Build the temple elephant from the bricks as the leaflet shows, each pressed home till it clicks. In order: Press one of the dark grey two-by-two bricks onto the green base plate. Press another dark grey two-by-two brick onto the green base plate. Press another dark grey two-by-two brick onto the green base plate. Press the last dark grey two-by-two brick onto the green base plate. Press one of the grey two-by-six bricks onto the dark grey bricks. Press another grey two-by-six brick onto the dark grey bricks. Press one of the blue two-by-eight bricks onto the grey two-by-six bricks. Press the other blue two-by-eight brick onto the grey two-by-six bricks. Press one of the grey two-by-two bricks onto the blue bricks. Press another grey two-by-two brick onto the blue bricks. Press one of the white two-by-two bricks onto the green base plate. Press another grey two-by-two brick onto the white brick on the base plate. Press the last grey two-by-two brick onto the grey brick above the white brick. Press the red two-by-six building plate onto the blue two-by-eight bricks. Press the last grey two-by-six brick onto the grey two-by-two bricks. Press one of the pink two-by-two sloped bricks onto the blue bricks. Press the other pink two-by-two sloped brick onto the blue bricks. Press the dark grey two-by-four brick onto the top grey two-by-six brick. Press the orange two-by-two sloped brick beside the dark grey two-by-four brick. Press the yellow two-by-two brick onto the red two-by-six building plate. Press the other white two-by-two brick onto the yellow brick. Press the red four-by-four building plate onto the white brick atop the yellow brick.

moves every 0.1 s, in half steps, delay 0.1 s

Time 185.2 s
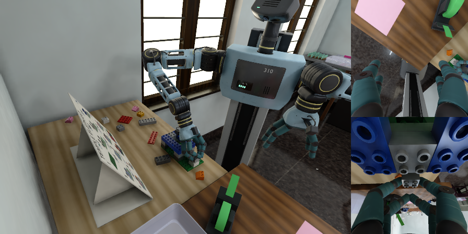C532 R535641401541579455577497564024t519482631i519522632m481505627r481495627e479572490 L596594368500600500403500525112t519566631i519434631m481434631r481566631e670555375

hold
R501500502496498501500
R499500504494496502500i501458475
R499502504i501458475
R501504502i501458475
R501504502i502458475
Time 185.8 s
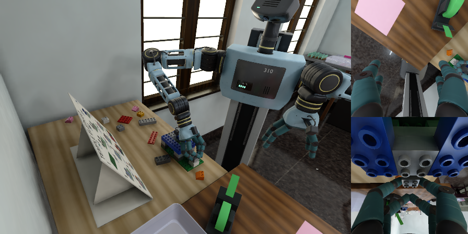C532 R534641402541578453576499565024t519482631i519522632m481505627r481495627e479572491 L596594368500600500403500525112t519566631i519434631m481434631r481566631e670555375

R501504502i502458475
R501504502t499525489i502458475
R503504501i502458475
R503504501i502458475
Ri502458475
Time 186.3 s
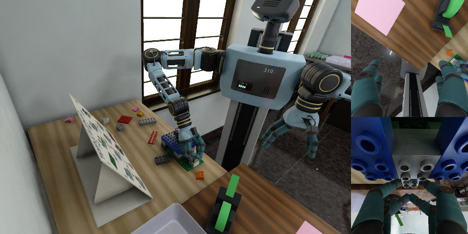C532 R534642402541578453576499565024t518481631i519522631m481505627r481495627e479573491 L596594368500600500403500525112t519566631i519434631m481434631r481566631e670555375

Ri502458475
Ri502458476
Ri502458476
Ri502458475
R503500501i502458475
R503496501i502458475
R503496501498502501500t501526489i502458475
R504496501498504501500i501458475
R504498501i501458475
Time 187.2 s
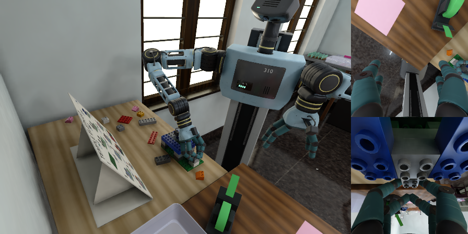C532 R534642402541578453576500565024t518481631i519522631m481505627r481495627e479573491 L596594368500600501403500525112t519566631i519434631m481434631r481566631e670555375

R503500501i501458475
R503502501i501458475
Ri501458475
R501502502i502458475
Ri502458475
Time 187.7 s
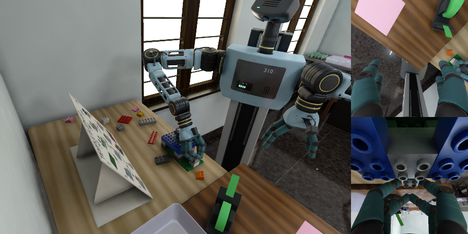C532 R535642401540578452577500564024t519481631i519522631m481505627r481495627e479573491 L596594368500600500403500525112t519566631i519434631m481434631r481566631e670555375

Ri502458475
Ri502458475
Ri502458475
Ri502458475
Ri502458475
Ri502458475
R503498501i502458475
Ri502458475
R502496499i502458475
Ri502458475
R502498499i502458475
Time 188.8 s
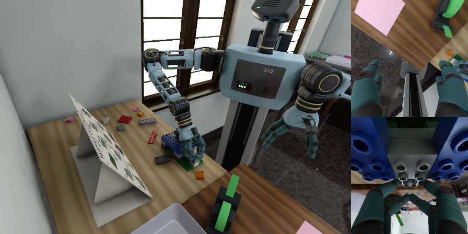C532 R535642401540578452577500564025t519481631i519522631m481505627r481495627e479573491 L596594368500600500403500525112t519566631i519434631m481434631r481566631e670555375

R503502501i502458475
Ri502458475
R503502501i502458475
Ri502458475
Ri502458475
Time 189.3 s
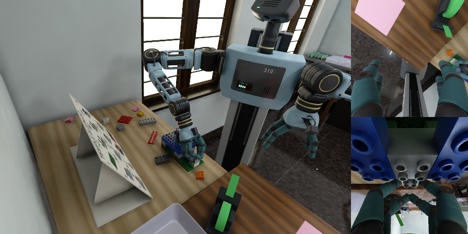C532 R535642401540578452577500564025t519481631i519522631m481505627r481495627e479573491 L596594368500600500403500525112t519566631i519434631m481434631r481566631e670555375

Ri502458475
Ri502458475
Ri502458475
Ri502458475
Ri502458475
Ri502458475
R503504501i502458475
R503508501i502458475
R501512502i502458475
R501514502i502458475
R503514501i502459475
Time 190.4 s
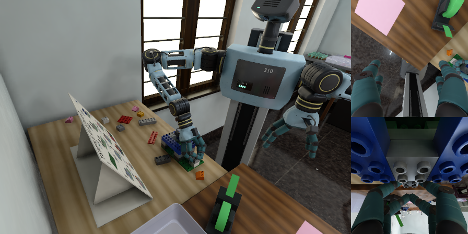C532 R535643401540578452577500564024t518481631i519522631m481505627r481495627e479573491 L596594368500600500403500525112t519566631i519434631m481434631r481566631e670555375

R503514501i502458475
Ri502459475
Ri502459475
Ri502459475
Rt500528486i500460478
hold
Rt500522491i500468486m500483490r500517490
R503504501500500500500t500507498i500488497m500494497r500506497
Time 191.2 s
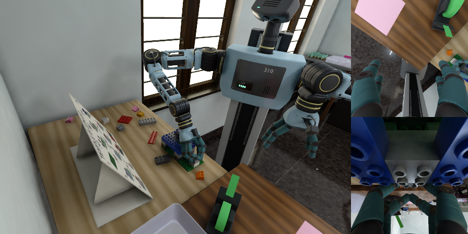C532 R535643401540578452577500564024t518481631i519522631m481505627r481495627e479573491 L596594368500600500403500525112t519566631i519434631m481434631r481566631e670555375

R503498501t500498500i500501500m500501500r500499500
R503498501t500496500i500503500m500503500r500497500
R503494501t500495500i500504500m500505500r500495500
R503478501t501488500i500512500m500518503r500482503
R497456505501500502500t501491500i500510499m500519503r500481503
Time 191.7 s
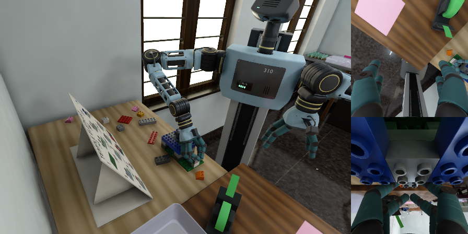C532 R535643401540578452577500564034t518476631i519526631m481509627r481491627e479573491 L596594368500600501403500525112t519566631i519434631m481434631r481566631e670555375

R479436513506498506500t501495500i500504500m500517503r500483503
R458424526512496513500i500498500m500510502r500490502
R425428543521494519500i500497500m500506501r500494501
R397442558526490523500
R379462568529490526500
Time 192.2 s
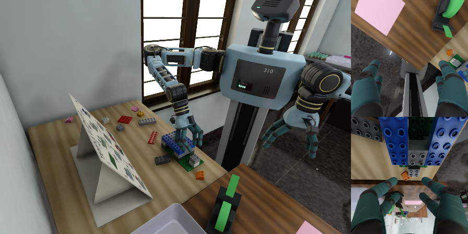C532 R526629407534585460575501566046t519469631i519531631m481529631r481471631e479569497 L596594368500600501403500525112t519566631i519434631m481434631r481566631e670555375

R371478575532490530500
R369492577530490528500
R367502578527492527500
R367510578521494519500
R366516580514496512500
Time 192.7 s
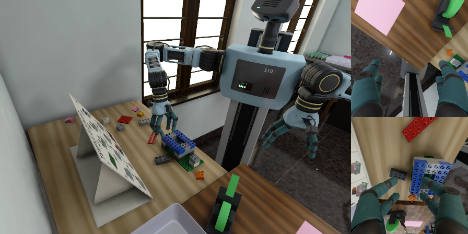C532 R497626423518596481570501571046t519469631i519531631m481530631r481470631e481567509 L596594368500600501403500525112t519566631i519434631m481434631r481566631e670555375

R367520582
R365522583
R365524583e517506539
R366526580e512508525 Le499504498
R370530579
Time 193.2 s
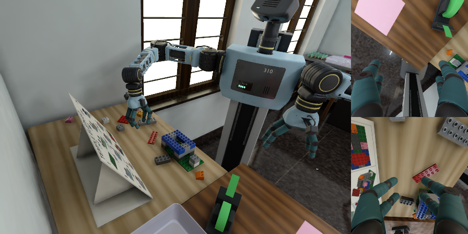C532 R468631441516598485569500572046t519469631i519531631m481530631r481470631e485567520 L596594368500600500403500525112t519566631i519434631m481434631r481566631e670555375

R379532574
R404538560
R432540543
R462536525
R485530511
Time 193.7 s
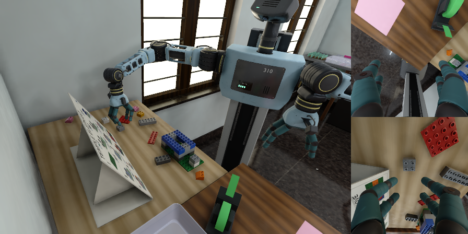C532 R446639455516598485569499572046t519469631i519531631m481530631r481470631e485568521 L596594368500600500403500525112t519566631i519434631m481434631r481566631e670556375

R497518505
hold
hold
hold
hold
R503512501t500503500i500496500m500496500r500504500
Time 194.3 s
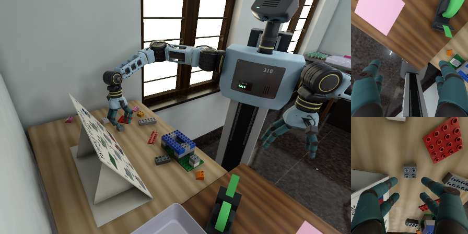C532 R445642456515598486570500572046t519469631i519531631m481530631r481470631e485568520 L596594368500600500403500525112t519566631i519434631m481434631r481566631e670556375

R503526503t500508499i500487498m500488498r500512498
R503538503t500504499i500494499m500494499r500506499
R503540503t500499500i500501500m500502500r500498500
R503532501m500506501r500494501
R503522501
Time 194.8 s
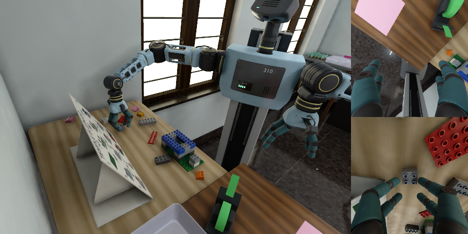C532 R445649456515598486570500572036t519473631i519525631m481525630r481475630e484568518 L596594368500600500403500525112t519566631i519434631m481434631r481566631e670555375

hold
hold
hold
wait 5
Rt500512500i500488500m500488500r500512500
hold
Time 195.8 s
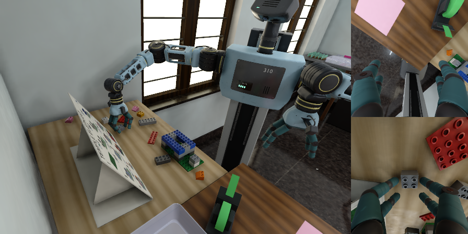C532 R445651456515598486570500572040t519472631i519528631m481528631r481472631e484568517 L596594368500600500403500525112t519566631i519434631m481434631r481566631e670556375

Rt500512500i500488500m500488500r500512500
Rt500503498i500493497m500495498r500505498
Rt500512494i500478490m500484492r500516492
Rt500521489i500466481m500473484r500527484
Rt500523489i500465480m500474484r500526484
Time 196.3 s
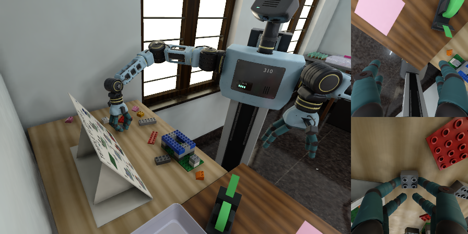C532 R445651456515598486570500572026t519479631i519521631m481513629r481487629e484568517 L596594368500600500403500525112t519566631i519434631m481434631r481566631e670556375

Rt500526489i500463480m500480489r500520489
Rm500481489r500519489
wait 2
R503480501
R504460501
R515442493500488500500
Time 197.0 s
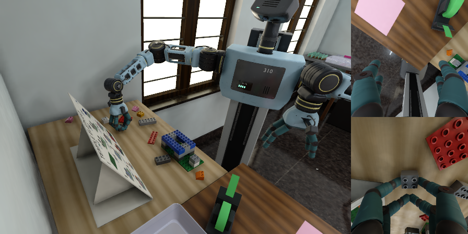C532 R445651456515598486570500572025t519480630i519521631m481505626r481495626e484568518 L596594368500600500403500525112t519566631i519434631m481434631r481566631e670556375

R529436485500470500500
R554440472500448500500
R573448460500428500500
R586456454502416499500
R589464451502410499500
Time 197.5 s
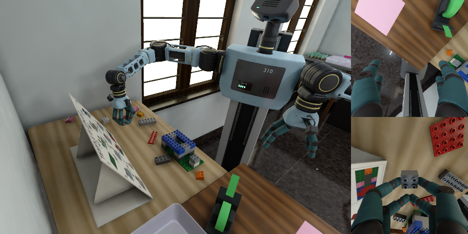C532 R453638451518598490548500588025t519480630i519521631m481505626r481495626e484567519 L596594368500600500403500525112t519566631i519434631m481434631r481566631e670556375

R591472450502406499500
R591476450502406499500
R594478451502406499500
R599478448502406499500e484490438 Le498500501
R599480448502416499500
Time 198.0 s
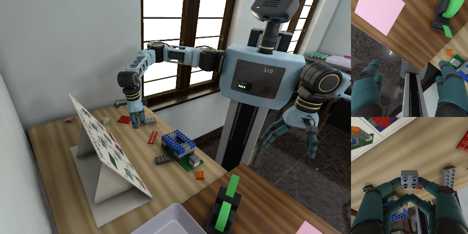C532 R470632441519598504486499599025t519480630i519521631m481505626r481495626e481567511 L596594368500600500403500525112t519566631i519434631m481434631r481566631e670555375

R599480448500430500500
R599484450500454500500
R603484448
R614486443499492498500
R627490437t500524490i500462479
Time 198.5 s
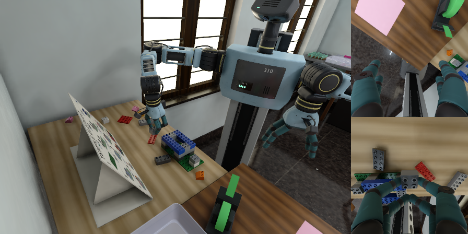C532 R491628430513598514437497578025t519480630i519521631m481505626r481495626e479565496 L596594368500600500403500525112t519566631i519434631m481434631r481566631e670555375

R636496434e512490391
R639502435
R638514437
R629528442
R603538455
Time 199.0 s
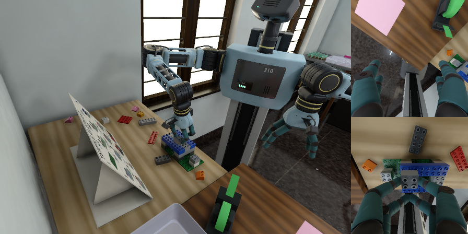C532 R519627415513598515435497576025t519480630i519521631m481505626r481495626e481564473 L596594368500600500403500525112t519566631i519434631m481434631r481566631e670555375

R574544468
R541542483
R517534495
hold
R501508502
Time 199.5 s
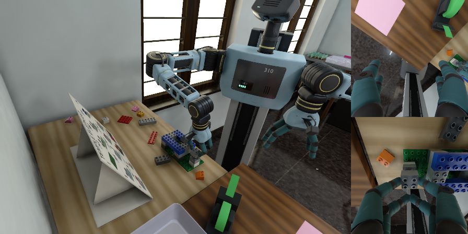C532 R537636406514598515436497576025t519480630i519521631m481505626r481495626e486568460 L596594368500600500403500525112t519566631i519434631m481434631r481566631e670555375

hold
hold
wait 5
R499500503
hold
R499500503
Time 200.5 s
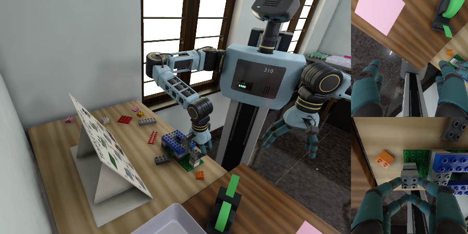C532 R537638406514598514436498577025t519480630i519521631m481505626r481495626e486568460 L596594368500600500403500525112t519566631i519434631m481434631r481566631e670555375

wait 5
R501500504
R501500504503498501500i500462478
R501502504
R501504504
R501504502
R501504502
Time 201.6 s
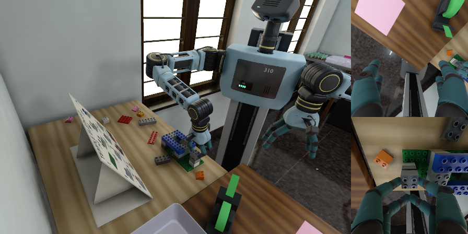C532 R537638407514598516435497576025t519480630i519521631m481505626r481495626e486568460 L596594368500600500403500525112t519566631i519434631m481434631r481566631e670555375

R501504502
R503506501
hold
hold
R501500502
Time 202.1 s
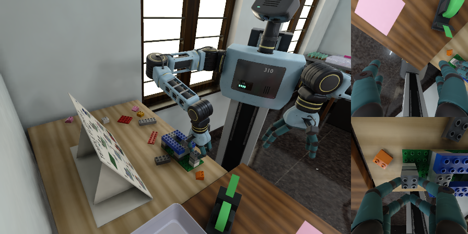C532 R537639407514598516435497576025t519480630i519521631m481505626r481495626e486569459 L596594368500600500403500525112t519566631i519434631m481434631r481566631e670555375

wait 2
R501504502
R501508502
R501510502
R501514502
R501516502e501502497
R500516500e503500495
hold
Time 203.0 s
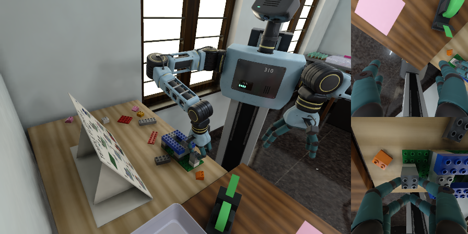C532 R537640407513598515435497576024t519480630i519521631m481505626r481495626e486569459 L596594368500600500403500525112t519566631i519434631m481434631r481566631e670555375

hold
Rt500525489i500462479
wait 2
R501506502t500513496i500479492m500490495r500510495
R501498502500500500500t500499500i500499500m500501500r500501500
Rt500498500i500502500m500502500r500498500
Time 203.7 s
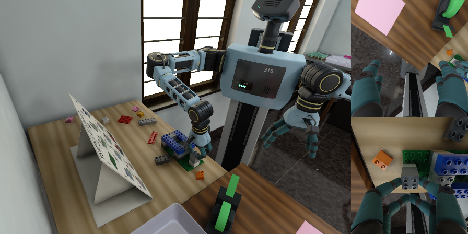C532 R537640407513598515435497576025t519480629i519522631m481505626r481495626e487568459 L596594369500600500403500525112t519566631i519434631m481434631r481566631e670555375

R499496503t500496500i500503500m500504500r500496500
R501484502t500490501i500508500m500515502r500484502
R501470502t500488501i500509500m500518504r500482504
R501462502t500494501i500505500m500517504r500483504
R501462502m500511503r500488503
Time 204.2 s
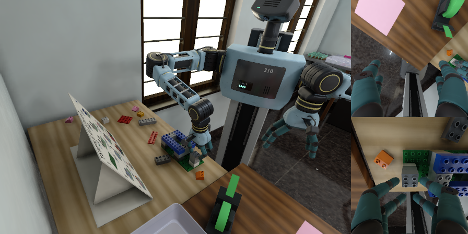C532 R537638407513598515435497576042t519470630i519529631m481518628r481482628e486567459 L596594368500600500403500525112t519566631i519434631m481434631r481566631e670555375

R501472502m500507501
Rm500504501r500496501
hold
Rm500502500r500498500
Rm500501500
Rm500501500
